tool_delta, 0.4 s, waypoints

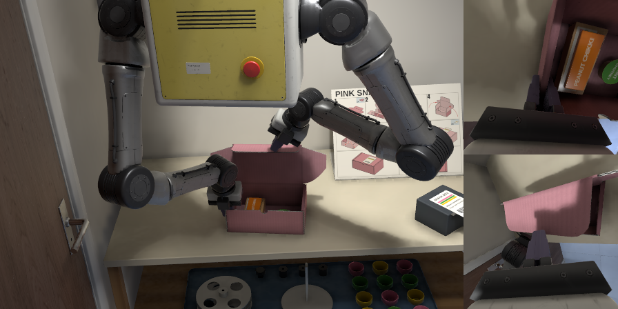R 68 762 1423, -46 82 35, 84 53 -13, 0. L -81 964 1413, 5 95 31, 99 0 -15, 9. Base. Camera 1028, -4 48 87, 100 7 0

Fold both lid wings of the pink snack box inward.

R519566451516478504538 L500501500500500500497 B500500500
